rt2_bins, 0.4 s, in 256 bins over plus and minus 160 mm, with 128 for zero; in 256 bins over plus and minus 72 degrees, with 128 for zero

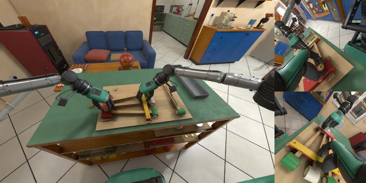R 491 -114 56, 0 5 -100, -1 100 5, 18, tips 15 30 124, 24 63 125, 6 63 125, -10 43 56, -22 42 51. L 449 109 65, 0 -4 -100, 17 98 -4, 18, tips 16 -30 124, 24 -62 125, 6 -64 125, -10 -43 56, -22 -42 51. Base. Head -8 37. Camera 145 -12 485, 70 -11 -71, -14 -99 2

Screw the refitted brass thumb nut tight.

0 128 128 128 128 128 128 246 128 128 128 129 129 128 128 128 128 128 128 128 128 128 128 129 128 128 128 128 42 245 128 128 128 128 128 128 128 128 128 128 128 128 128 128 128 128 128 128 128 128
